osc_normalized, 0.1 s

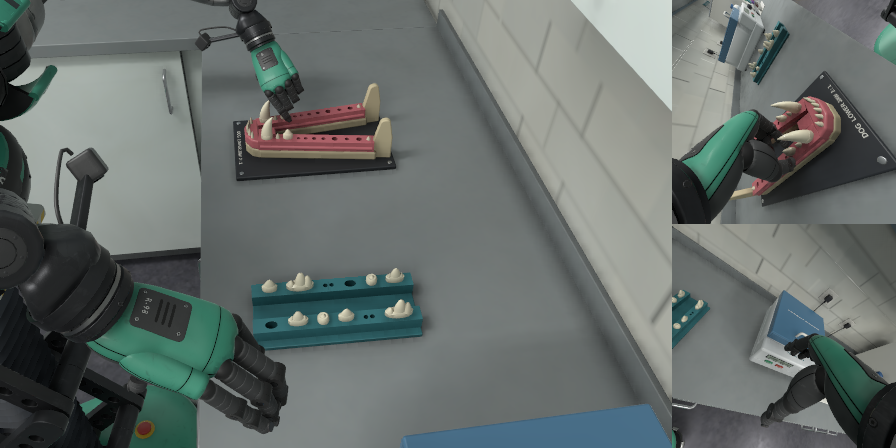R 427 -278 323, 0 0 -100, 100 0 0, 96, tips 15 -12 123, 21 106 124, 4 106 125, -13 107 122, -28 104 102. L 413 495 67, 33 10 -94, -32 95 -1, 8, tips 15 -31 125, 15 -63 126, 7 -44 67, -10 -40 60, -22 -40 55. Camera 537 -549 800, -1 70 -71, 100 4 3

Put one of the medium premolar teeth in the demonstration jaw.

[0.000, 0.000, 0.000, 0.000, 0.000, 0.000, -1.00, 0.000, 0.000, 0.000, 0.000, 0.000, 0.000, 0.000, 0.000, 0.000, 0.000, 0.000, 0.000, 0.000, 0.000, 0.000, 0.000, -0.031, 0.067, 0.000, 0.000, 0.000, 0.78, 0.000, 0.000, 0.000, 0.000, 0.000, 0.000, -0.003, 0.000, 0.008, 0.000, 0.000, 0.007, 0.000, 0.000, 0.006]
